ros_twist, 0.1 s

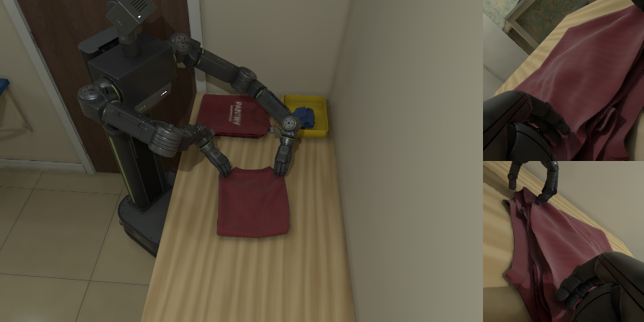R 426 57 28, 17 0 -99, 99 0 17, 29, tips 13 19 104, 18 60 105, 3 62 105, -10 63 102, -23 65 92. L 607 204 28, 5 -15 -99, -32 93 -16, 42, tips 13 -13 104, 18 -67 105, 4 -67 105, -10 -68 102, -23 -70 92. Base. Camera 1097 -700 1265, -39 52 -76, 79 61 1

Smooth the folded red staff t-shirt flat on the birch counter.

right_twist: {linear: {x: 0.004, y: 0.003, z: -0.025}, angular: {x: 0.00, y: 0.00, z: 0.00}}
right_gripper: {position: 0.036}
right_thumb: {thumb_x: 0.000, thumb_y: 0.000, thumb_z: 0.000}
right_index: {index_x: 0.000, index_y: 0.000, index_z: 0.000}
right_middle: {middle_x: 0.000, middle_y: 0.000, middle_z: 0.000}
right_ring: {ring_x: 0.000, ring_y: 0.000, ring_z: 0.000}
right_little: {little_x: 0.000, little_y: 0.000, little_z: 0.000}
left_twist: {linear: {x: 0.003, y: 0.001, z: -0.029}, angular: {x: 0.00, y: 0.00, z: 0.00}}
left_gripper: {position: 0.044}
left_thumb: {thumb_x: 0.000, thumb_y: 0.000, thumb_z: 0.000}
left_index: {index_x: 0.000, index_y: 0.000, index_z: 0.000}
left_middle: {middle_x: 0.000, middle_y: 0.000, middle_z: 0.000}
left_ring: {ring_x: 0.000, ring_y: 0.000, ring_z: 0.000}
left_little: {little_x: 0.000, little_y: 0.000, little_z: 0.000}
cmd_vel: {linear: {x: 0.000, y: 0.000}, angular: {z: 0.00}}
